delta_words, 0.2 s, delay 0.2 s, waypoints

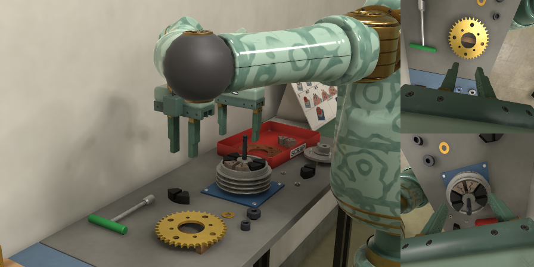R 96 401 1198, 0 100 1, -83 0 56, 80. L -31 351 953, 0 100 0, 83 0 -56, 34. Base. Camera 1402, 0 32 95, 100 0 0

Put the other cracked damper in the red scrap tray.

R left 9 down 43 near 17 tipaway 0 L right 1 close 1 B500500500
